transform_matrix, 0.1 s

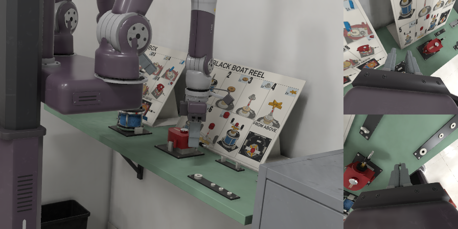R 320 -175 81, 2 -1 -100, -57 -82 0, 6. L 427 210 217, 54 -46 -71, -65 -76 0, 28. Base. Camera -615 -1272 511, 59 77 -24, 80 -59 8
right matrix: 0.818 -0.575 0.017 0.320 -0.575 -0.818 -0.008 -0.175 0.018 -0.003 -1.000 0.081; gripper: 0.006
left matrix: 0.539 -0.646 0.541 0.427 -0.456 -0.764 -0.458 0.210 0.708 0.000 -0.706 0.217; gripper: 0.028
base: 0.000 0.000 0.000

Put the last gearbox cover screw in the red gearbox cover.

right matrix: 0.945 -0.327 0.017 0.326 -0.327 -0.945 0.005 -0.117 0.014 -0.010 -1.000 0.086; gripper: 0.000
left matrix: 0.539 -0.646 0.540 0.428 -0.455 -0.763 -0.459 0.210 0.709 0.001 -0.706 0.216
